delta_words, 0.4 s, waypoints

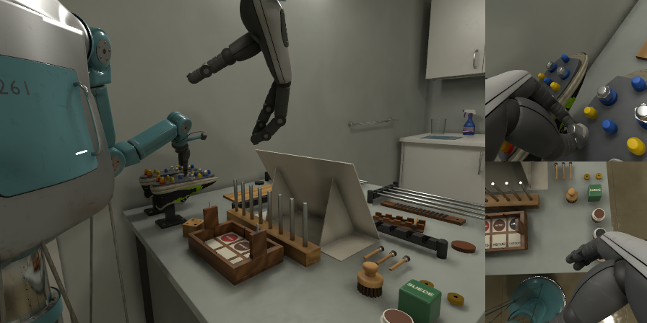R -19 -8 394, -69 65 32, 71 70 10, 96, tips 15 -12 123, 21 106 124, 4 106 125. L -241 230 1079, 0 100 0, 29 0 -96, 3, tips 15 -33 124, 16 -59 125, 7 -43 73. Base. Camera 416, -1 18 98, 100 4 0

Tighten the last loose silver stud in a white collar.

R right 0t500500500i500500500 L up 1 away 1 cw 19 close 3t502479492i503519492m500500496 B500500500
